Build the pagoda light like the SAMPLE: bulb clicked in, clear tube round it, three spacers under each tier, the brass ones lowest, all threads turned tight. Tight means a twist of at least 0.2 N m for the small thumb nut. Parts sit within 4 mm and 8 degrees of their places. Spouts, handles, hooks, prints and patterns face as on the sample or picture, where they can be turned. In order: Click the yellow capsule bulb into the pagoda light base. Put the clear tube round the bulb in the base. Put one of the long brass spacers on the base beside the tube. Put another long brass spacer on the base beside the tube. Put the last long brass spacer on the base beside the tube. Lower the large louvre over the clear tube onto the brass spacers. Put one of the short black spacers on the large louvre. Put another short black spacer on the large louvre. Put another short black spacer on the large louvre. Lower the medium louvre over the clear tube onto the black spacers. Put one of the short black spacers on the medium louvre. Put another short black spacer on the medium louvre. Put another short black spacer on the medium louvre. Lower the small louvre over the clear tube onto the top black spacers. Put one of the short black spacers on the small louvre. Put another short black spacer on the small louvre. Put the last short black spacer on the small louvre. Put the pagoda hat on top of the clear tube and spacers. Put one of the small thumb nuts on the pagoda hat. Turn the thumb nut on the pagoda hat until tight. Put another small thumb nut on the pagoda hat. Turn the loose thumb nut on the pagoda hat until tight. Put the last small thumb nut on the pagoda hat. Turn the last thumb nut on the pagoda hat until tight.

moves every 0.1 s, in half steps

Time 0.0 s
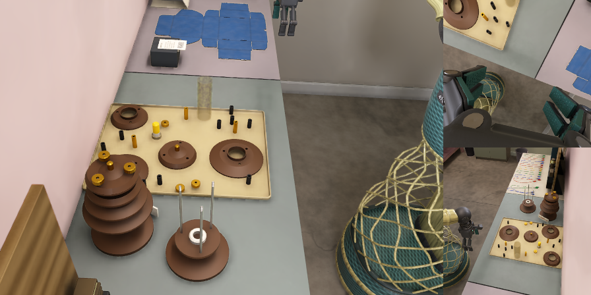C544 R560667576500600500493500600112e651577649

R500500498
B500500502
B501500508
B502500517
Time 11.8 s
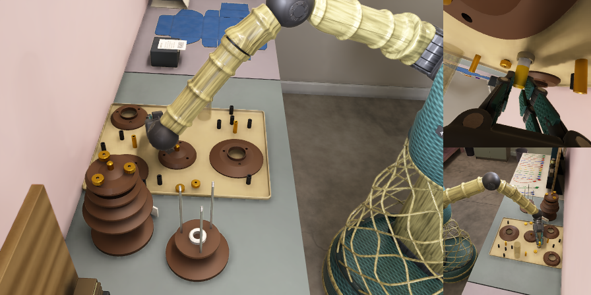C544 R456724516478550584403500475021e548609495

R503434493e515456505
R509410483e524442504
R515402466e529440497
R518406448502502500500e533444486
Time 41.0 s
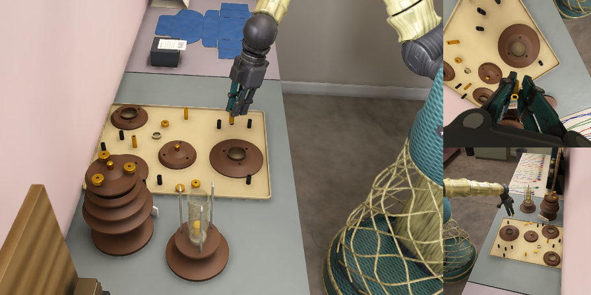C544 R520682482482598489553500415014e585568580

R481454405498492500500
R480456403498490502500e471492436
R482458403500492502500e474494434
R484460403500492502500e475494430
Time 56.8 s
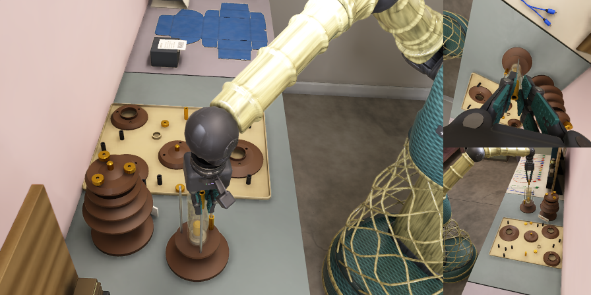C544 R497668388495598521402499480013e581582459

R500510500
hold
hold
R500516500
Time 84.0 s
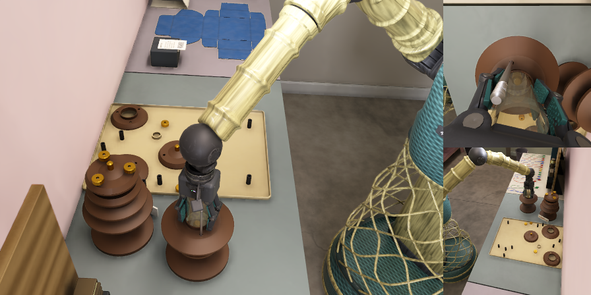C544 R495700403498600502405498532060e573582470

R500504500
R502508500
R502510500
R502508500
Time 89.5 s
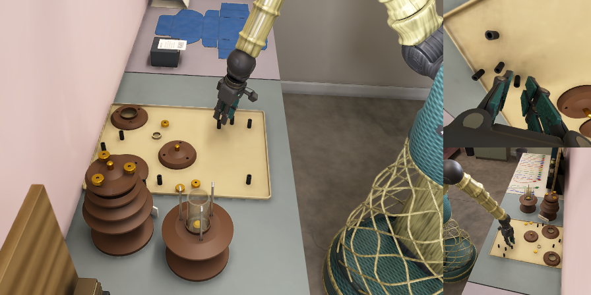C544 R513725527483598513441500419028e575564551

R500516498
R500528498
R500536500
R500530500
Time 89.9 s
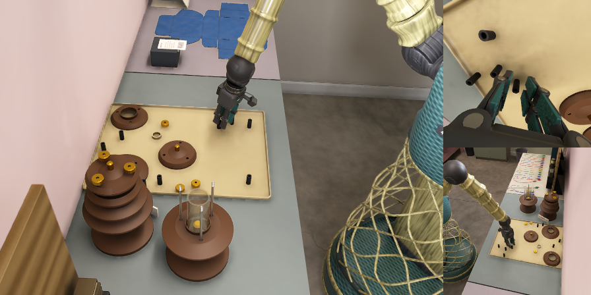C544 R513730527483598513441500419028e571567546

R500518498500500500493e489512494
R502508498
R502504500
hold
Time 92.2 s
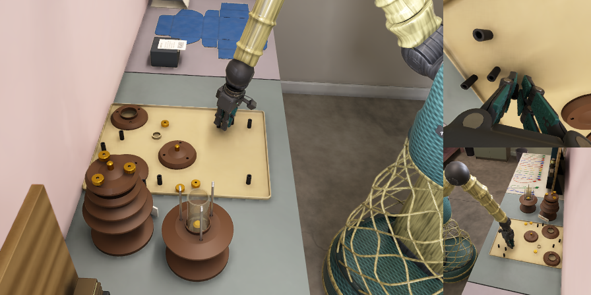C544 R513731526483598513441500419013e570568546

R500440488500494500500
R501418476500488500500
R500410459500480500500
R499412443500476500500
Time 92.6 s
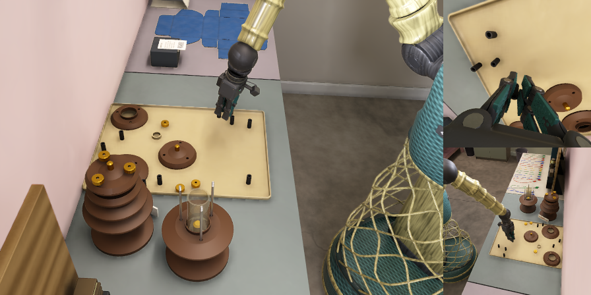C544 R513714520481598510451500413013e580561555

R497420432500474500500
R494426422500470500500
R495432418500468500500e512496521
R496438416500468500500
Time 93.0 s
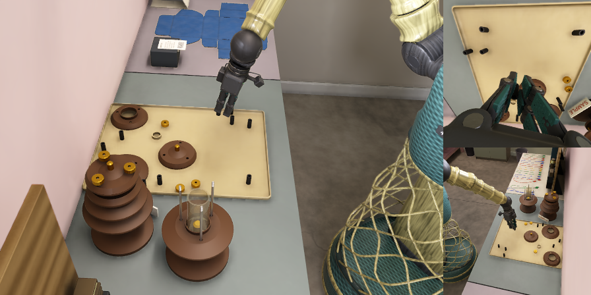C544 R512698503479598507472500404013e585558559

R494440411498466500500
R493444409498464500500
R495448407500464500500
R495452406500464500500
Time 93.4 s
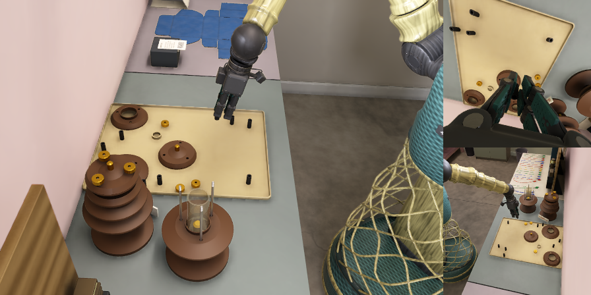C544 R510686483478598501498501400013e584558558

R496456404498464500500
R493458405498464500500
R493460405498464500500
R494460401498464500500
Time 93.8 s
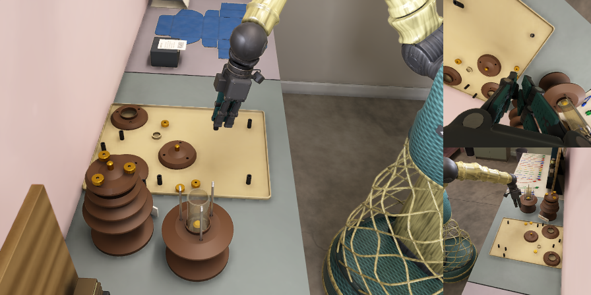C544 R509677462479598495526500403013e580560553

R495462399500464500500
R495466399500466500500
R495468397498468500500
R495470397498470502500
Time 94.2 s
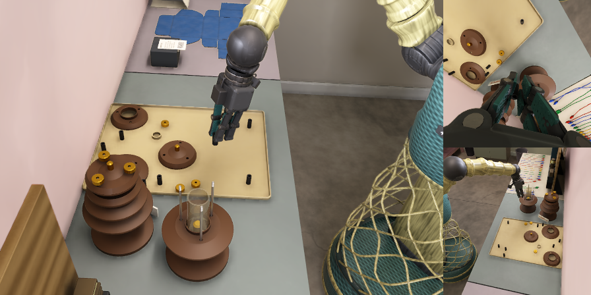C544 R508669440481598490549500413013e574564543

R495476397498472502500e470522443
R495480395500474500500e469526437
R495490399500478500500
R495502407498482502500
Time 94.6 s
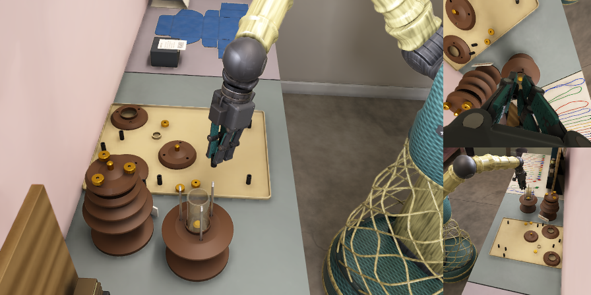C544 R506666418483598487564501423013e568569528

R499514441498488502500
R500520478
R498516498
hold
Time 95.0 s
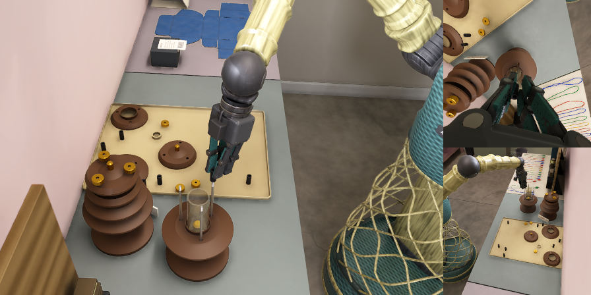C544 R506669413483598486567500425013e565571522

R500502500
hold
hold
hold
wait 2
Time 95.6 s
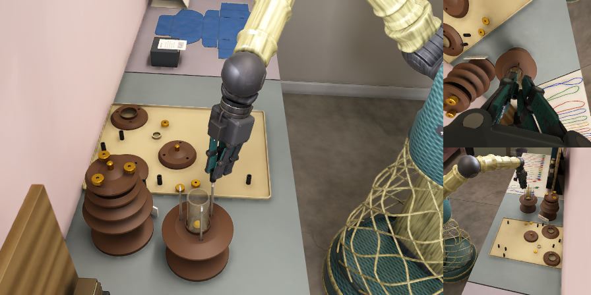C544 R506669413483598486567500425013e565572522

R502504500
R502510500
R500510500
R500508500
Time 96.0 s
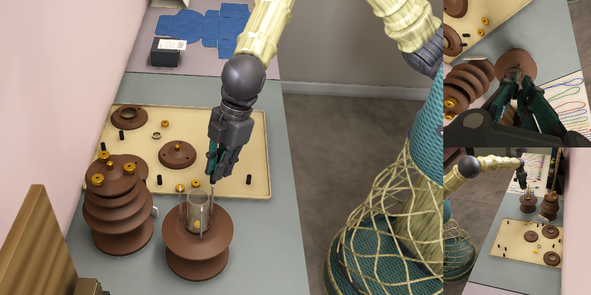C544 R506671413483598486567500425013e565572522

R500506500
R502506500
R500508500
R500508500
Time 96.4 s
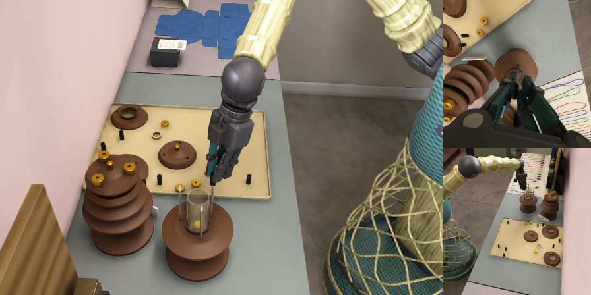C544 R506673413483598486567500425013e565572521

hold
hold
hold
R500514500
R500534500
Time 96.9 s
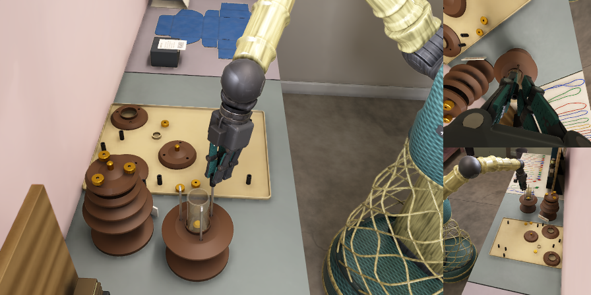C544 R506674413483598485567500425013e564573521

R500566500
R500590500
R500600500
R502594500
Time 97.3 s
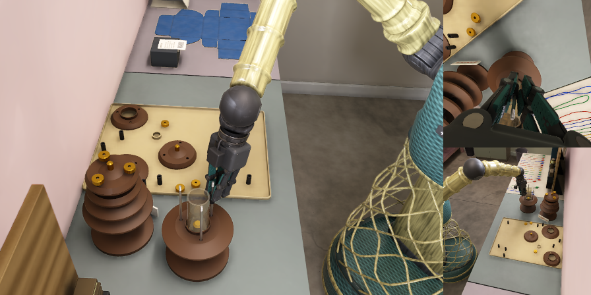C544 R506692413483598486567501425013e560578516

R502572500
R502546500
R500520500
hold
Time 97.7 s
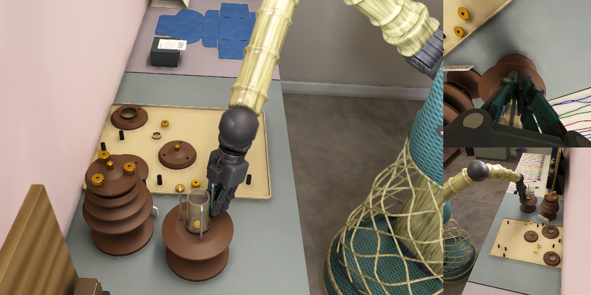C544 R506703413483597485567500425013e558582513

hold
R500500500
hold
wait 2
R500500500500500500511
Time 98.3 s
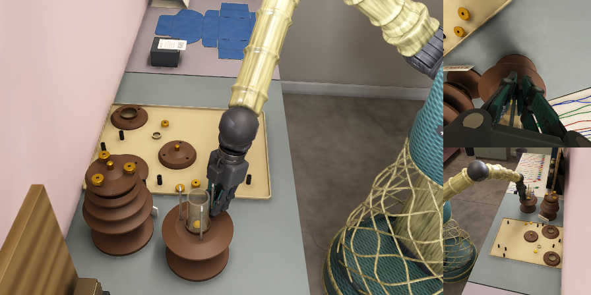C544 R506703413483598485567500425013e558582513

hold
hold
hold
hold
hold
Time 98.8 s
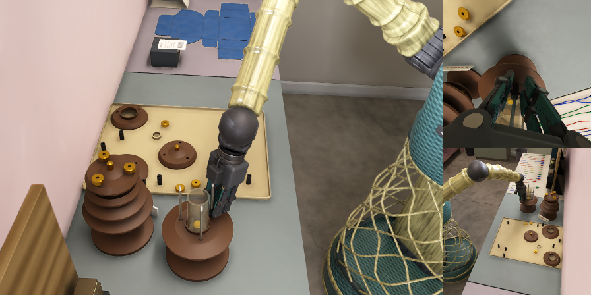C544 R506703413483598485567500425024e558582513

R500486498
R502468500
R502438500
R502414500
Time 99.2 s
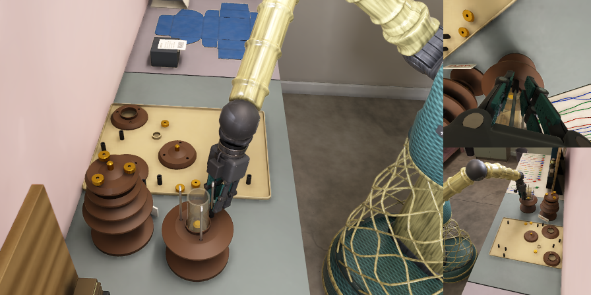C544 R506696413483598485567500425024e560579515

R500398498
R500396500
R498404502
R492414509500502498500
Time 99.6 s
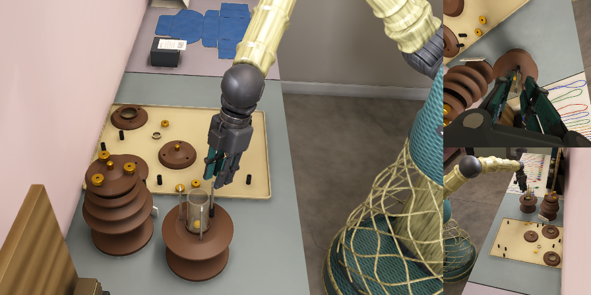C544 R506674413483597485567500425024e565572521

R473446538502506498500
R449478564500512500500
R436502580500516500500e490512551
R435510583500518500500
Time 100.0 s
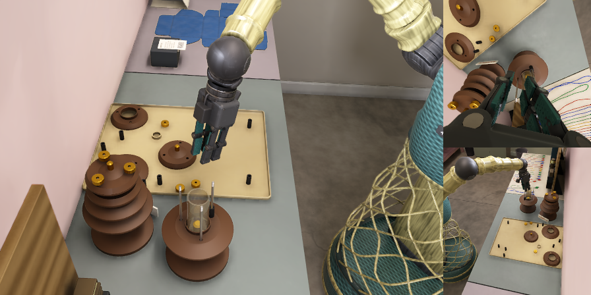C544 R497667425483598487560500420024e565572530

R438518582500520500500
R440520580502522500504
R438524582502522500500
R438526582500524502500
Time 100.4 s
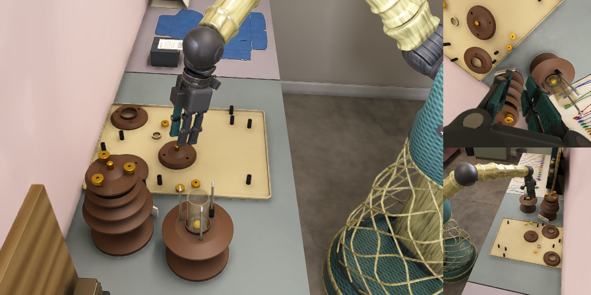C544 R483672443481598490547500412028e563575538

R438530580500524502500
R438528578502526500500
R440532578502526500500e486524522
R441536576500526502500
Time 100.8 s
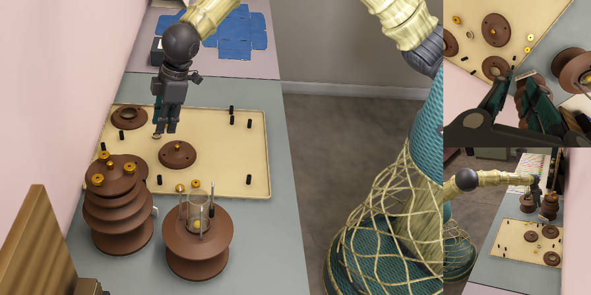C544 R469678461480598494529500404028e561579543

R440540580500526502500
R440538578502526500500
R443542575502528500500
R446544573502526502500
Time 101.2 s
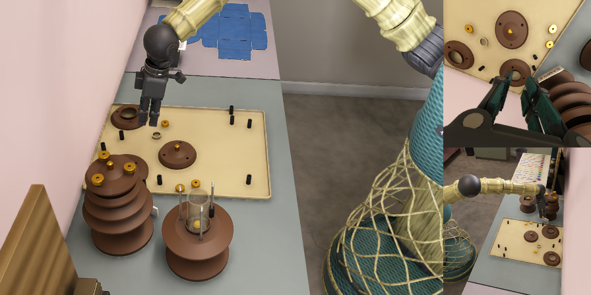C544 R456688478479598498509500400028e557585546

R445546575500526502500
R446550573500524500500
R444556569500524500500e475548505
R449560566502522502500e473552505
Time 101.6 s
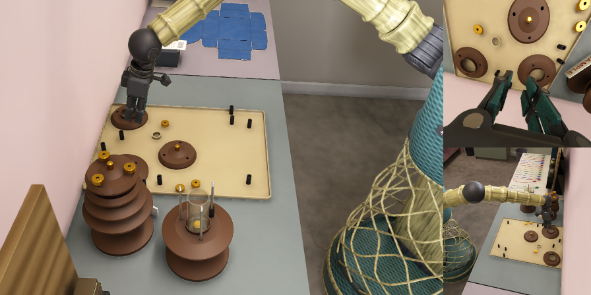C544 R444699494479598502491500400028e552594547

R451568564502520502500e473554501
R456572559500520502500
R464578548500518502500
R473578536502514502500
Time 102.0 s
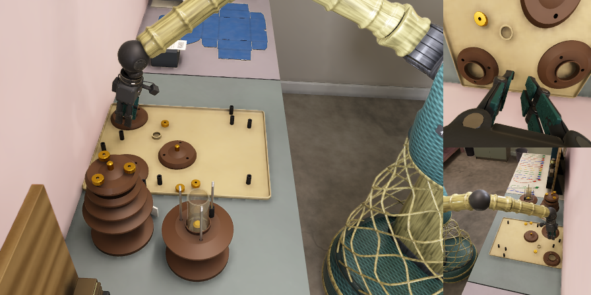C544 R434715507479598505476500403028e546607547

R484560519
R495538505500502500500
R502516498
R502506498
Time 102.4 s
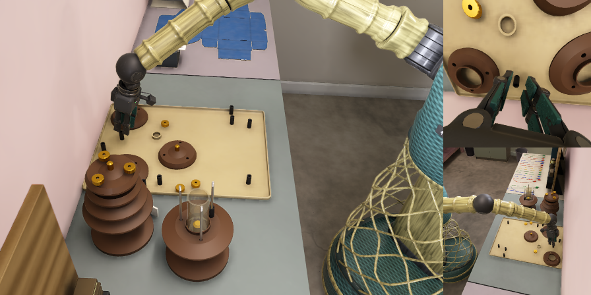C544 R432725510480598506472500404028e543613546

hold
hold
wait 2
R502496498
R502496498
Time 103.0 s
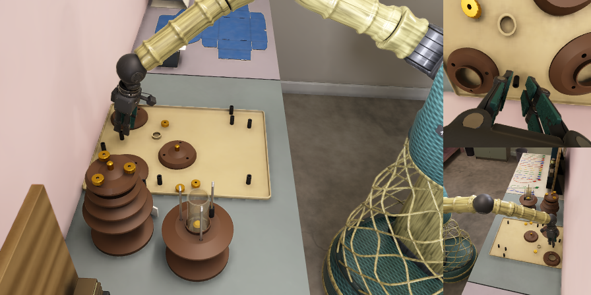C544 R432725510479598506473500404028e543613546

R502496498
hold
hold
hold
R502506500
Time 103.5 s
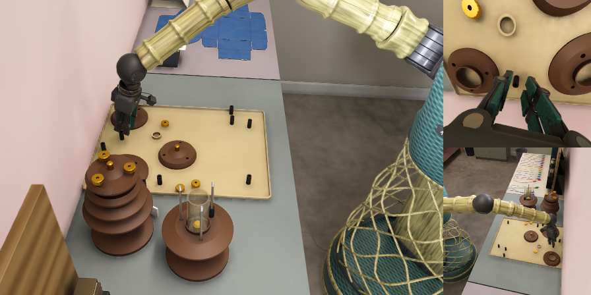C544 R432724510479598506473500404028e543613546

R502516500
R500528500
R500534500
R502530500
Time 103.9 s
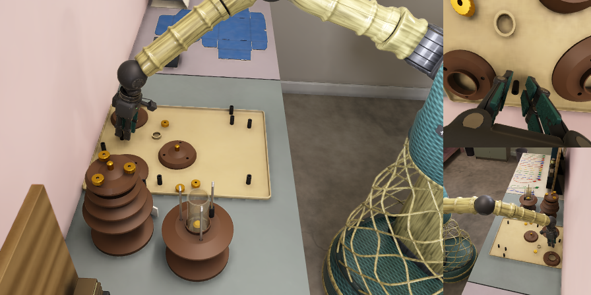C544 R432731510480598506473500404028e542616545

R502518498500500500493
R500506498
hold
hold
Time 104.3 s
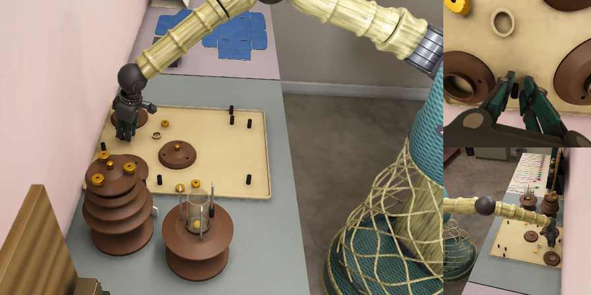C544 R432733510480598506473500404021e542618544

R502500500500500502488
hold
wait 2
R500500498500500500496
R500498498500500500504
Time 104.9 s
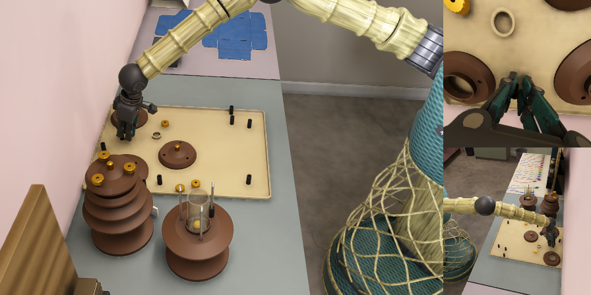C544 R432733510479598506473500404013e542617544

hold
hold
hold
hold
R502484500
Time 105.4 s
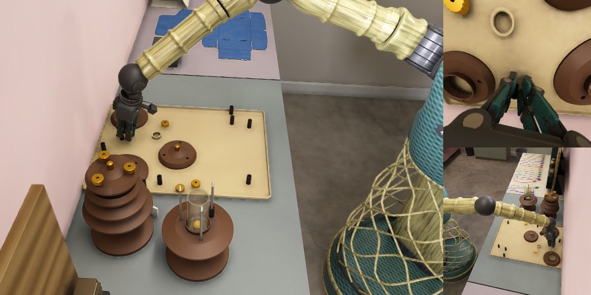C544 R432733510479598506473500404013e542617544

R502466498500502500500
R508436489500504500500
R512414478502508500500
R519406463502514498500
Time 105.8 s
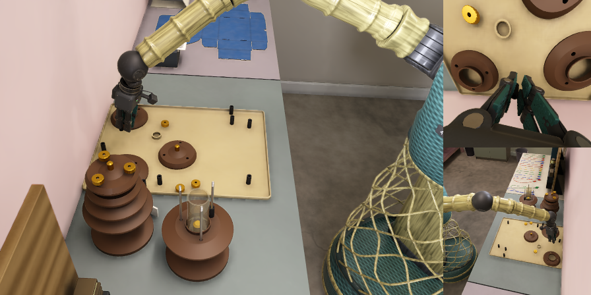C544 R434718507479597507468500405013e544609544

R528412448500516498500e521444477
R534420437500518500500e520444471
R537426432500520500500
R541432424500520498500
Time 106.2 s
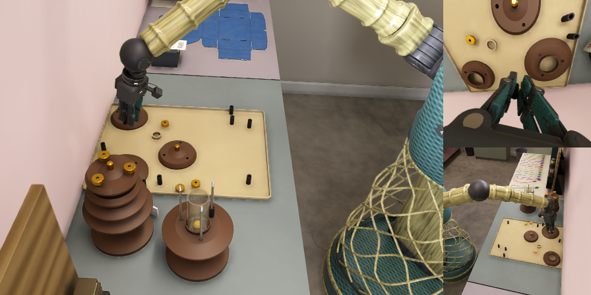C544 R441701494480597510455500411013e549596538

R544438419500520498500
R544444419500522500500
R544448419500524500500
R546450417500524498500
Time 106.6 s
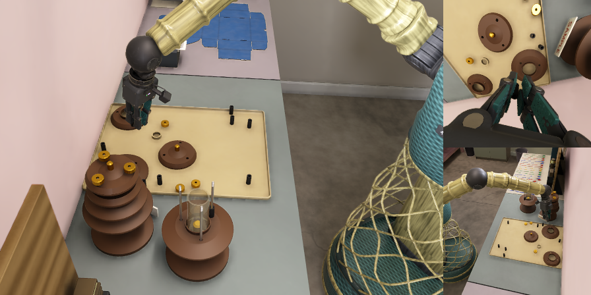C544 R450689476482598513441500420013e555586526

R547452413500524498500
R547456413500524500500
R547460413500526500500e524476439
R547464413500526500500e522482439
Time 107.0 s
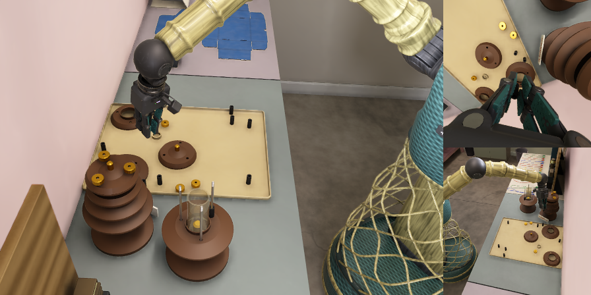C544 R461680457485598516426500432013e561579512

R547464411500526500500e524484435
R548466409500524500500
R550468410500524500500
R550470410500524498500
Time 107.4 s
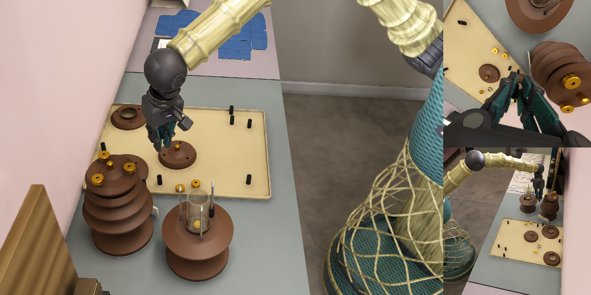C544 R471673437488597519415500448013e566575497

R550472410500524498500
R548474409500524500500
R550476408500522500500
R550478408500520500500
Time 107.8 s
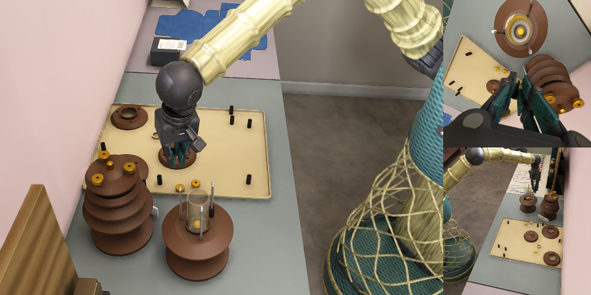C544 R482667417492597521407500463013e572575482

R550482408500520500500
R550486406498518500500
R550490408498516500500
R547498411500514500500
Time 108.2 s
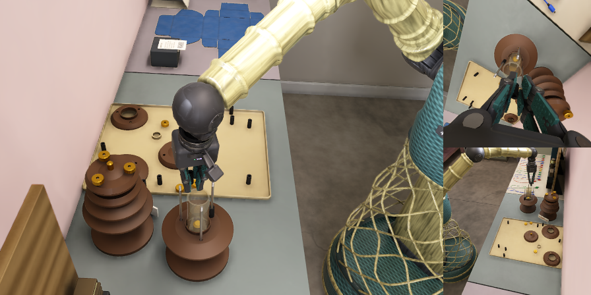C544 R493664397494598521403500476013e578578468

R544508419500512500500
R528520448
R512524480
R502516498
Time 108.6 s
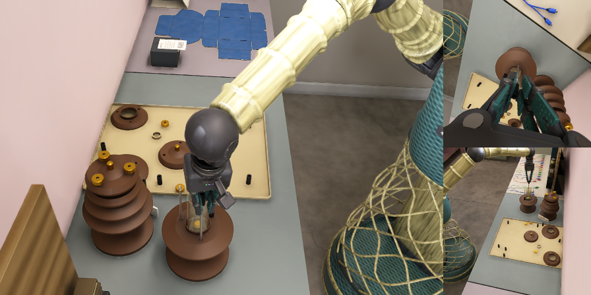C544 R498668388495597522402500480013e581582460

R500506500
hold
hold
hold
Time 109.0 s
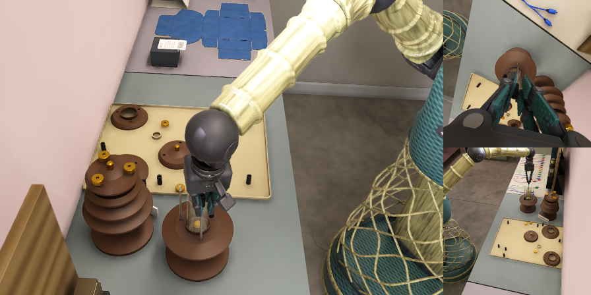C544 R498669387495598521402500480013e580583460

hold
hold
R502500500
R500502502
hold
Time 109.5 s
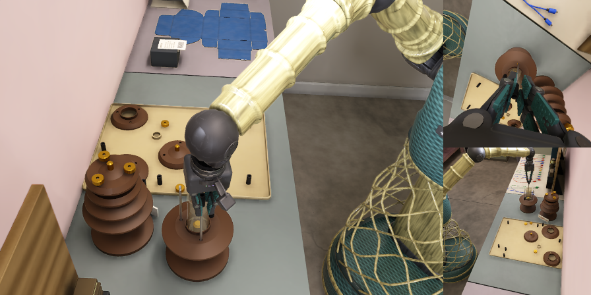C544 R497669388495598521402500480013e580583460

hold
hold
hold
R502502500
R502506500
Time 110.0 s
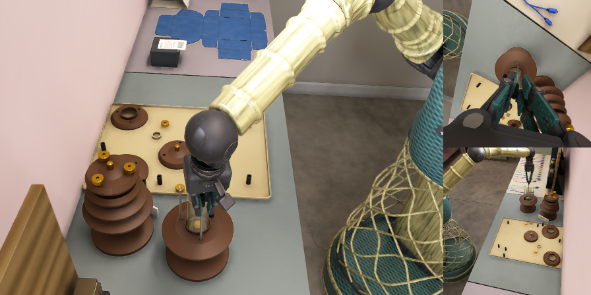C544 R498669388495598521402500480013e580583460

R500508498498502500500
R500508498
R500506500500500500500
R500506500
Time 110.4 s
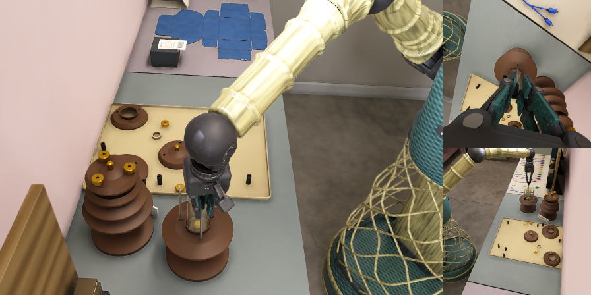C544 R497671388495598521402500480013e580583460

R500506500
R500508500
R502506500
hold
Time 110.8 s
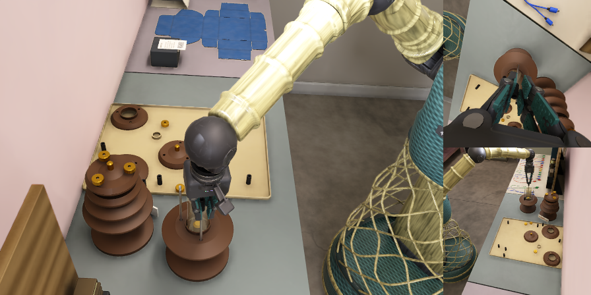C544 R498673388495598521402500480013e580584460

hold
hold
hold
R500514500
R500534500e487512502
